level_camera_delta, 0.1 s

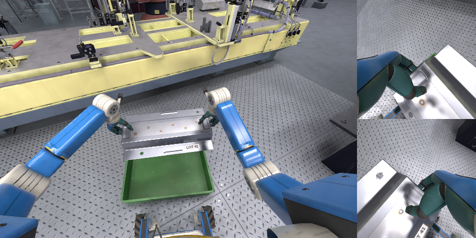R 138 585 487, -55 83 5, 82 54 18, 22, tips 15 19 123, 20 61 124, 3 52 122. L -264 587 444, 51 84 17, 85 -52 2, 22, tips 14 -22 123, 22 -61 124, 4 -55 125. Base. Head -6 48. Camera 1121, 0 75 67, 100 0 0

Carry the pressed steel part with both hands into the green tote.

R497518500501502494485t510526493i500486495m501490495 L504517501500499504485t505476494i499519493m501510496 B500500500
